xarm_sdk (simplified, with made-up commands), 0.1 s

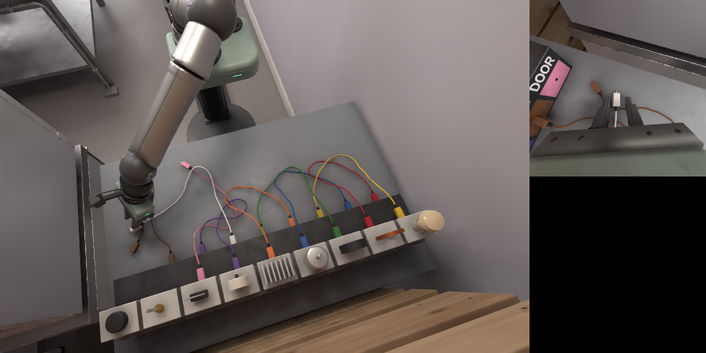R 609 -303 57, 22 -48 -85, -91 -41 0, 26. Camera 873 6 804, -35 10 -93, 29 96 0
arm.set_servo_cartesian([608.8, -303.3, 57.3, 180.0, -31.5, -65.5])
arm.set_gripper_position(204)

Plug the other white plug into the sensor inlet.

arm.set_servo_cartesian([612.1, -305.5, 42.7, 179.8, -31.7, -71.0])
